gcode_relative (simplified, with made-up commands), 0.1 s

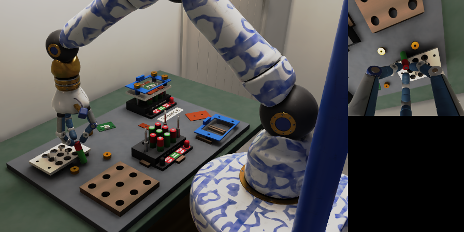R 553 152 93, -1 0 -100, 76 65 -1, 17, tips 0 -17 145, 15 8 145, -13 8 145. Base. Camera -161 666 630, 53 -70 -48, -79 -61 2

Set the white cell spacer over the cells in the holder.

G91 G1 X5.2 Y7.0 Z-4.9 A0.1 B-0.1 C5.5 S17.8
M100 (thumb) 0.0 -1.4 0.6
M100 (index) 1.1 0.6 0.3
M100 (middle) -1.5 1.0 0.5
